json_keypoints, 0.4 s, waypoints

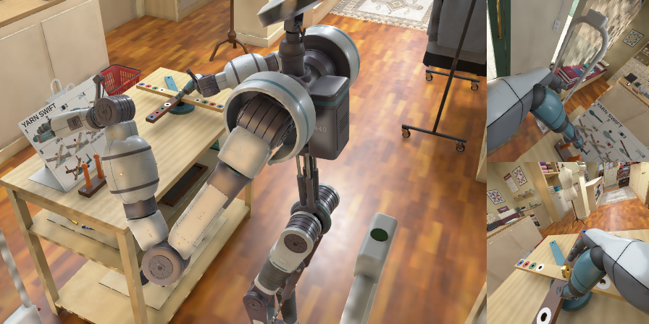R 744 -439 93, 76 11 -64, 16 -99 3, 45, tips 22 11 153, 21 97 154, 9 54 93. L 620 341 383, 70 -44 -57, -47 -87 10, 119, tips 21 14 152, 30 -130 154, 6 -130 154. Base. Camera -439 1159 1182, 38 -70 -61, -88 -48 1
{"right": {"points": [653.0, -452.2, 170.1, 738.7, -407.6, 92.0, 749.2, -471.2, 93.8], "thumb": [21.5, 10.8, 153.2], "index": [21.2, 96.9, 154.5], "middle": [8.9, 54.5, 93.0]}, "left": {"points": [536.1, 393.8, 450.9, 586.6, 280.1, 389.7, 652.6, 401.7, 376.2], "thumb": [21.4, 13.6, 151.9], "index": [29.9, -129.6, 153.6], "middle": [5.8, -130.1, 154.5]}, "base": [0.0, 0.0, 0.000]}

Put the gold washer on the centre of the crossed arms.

{"right": {"points": [657.3, -451.7, 166.2, 744.7, -416.9, 88.4, 752.0, -461.2, 89.6], "thumb": [22.5, 27.6, 152.3], "index": [23.3, 79.8, 152.5], "middle": [8.9, 54.5, 90.0]}, "left": {"points": [535.8, 393.7, 450.6, 586.3, 280.0, 389.3, 652.3, 401.6, 375.8], "thumb": [21.3, 13.5, 151.9]}}
